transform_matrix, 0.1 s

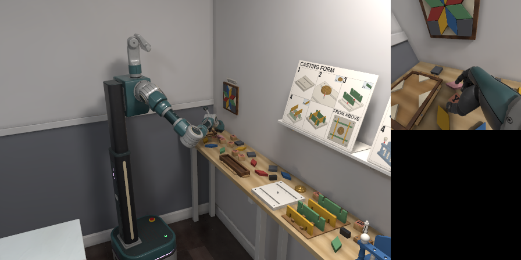R 548 -105 85, 8 65 -76, 100 -9 3, 34, tips 15 13 124, 15 81 125, 6 43 74, -10 40 66, -21 39 59. Base. Camera -670 -1804 882, 50 79 -36, 84 -54 -2
matrix: 0.048 0.996 0.080 0.548 0.756 -0.089 0.648 -0.105 0.653 0.029 -0.757 0.085; gripper: 0.034; thumb: 0.015 0.013 0.124; index: 0.015 0.081 0.125; middle: 0.006 0.043 0.074; ring: -0.010 0.040 0.066; little: -0.021 0.039 0.059
base: 0.000 0.000 0.000

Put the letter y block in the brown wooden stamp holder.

matrix: 0.268 0.926 0.266 0.548 0.708 -0.376 0.597 -0.106 0.653 0.028 -0.757 0.082; ring: -0.010 0.040 0.065
